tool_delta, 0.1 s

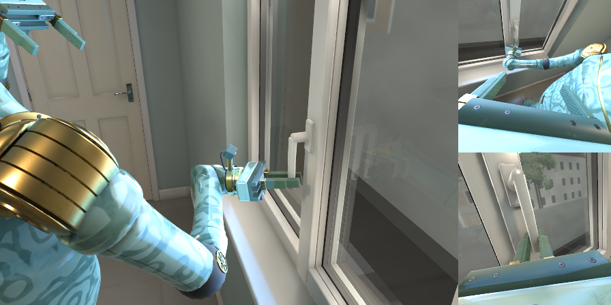R 135 391 697, 94 -16 -30, -31 0 -95, 16. L -342 93 731, 73 60 -32, -35 -8 -93, 110. Camera 1740, -1 42 91, 100 3 0

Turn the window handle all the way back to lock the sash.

R500487496502500499484 L499492500500500500500
